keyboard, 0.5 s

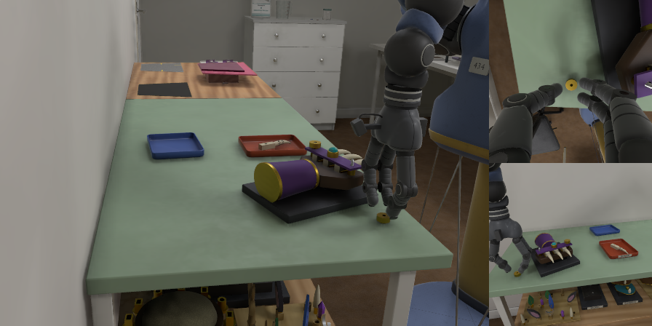R 268 361 809, 0 100 1, -17 -1 99, 28, tips 0 -26 177, 15 24 178, -15 24 178. Camera 1225, 1 34 94, 100 -3 0

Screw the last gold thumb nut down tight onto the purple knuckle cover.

> a1 f20 s1
